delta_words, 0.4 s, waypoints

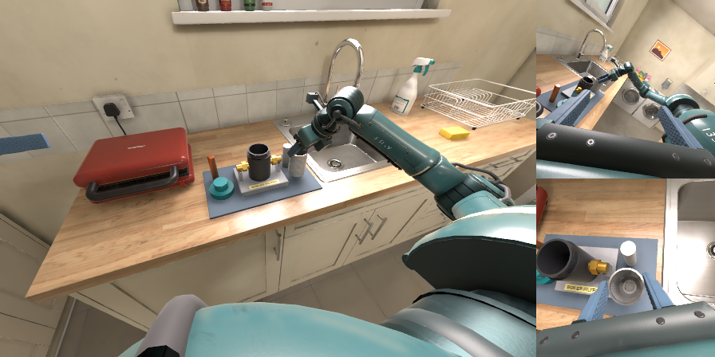R 97 337 505, -33 84 44, 80 0 61, 55. L -307 125 192, 88 7 47, 46 -37 -81, 110. Camera 461, 0 67 74, 100 0 0

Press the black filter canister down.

R left 10 up 89 tipaway 0 close 11 L right 0
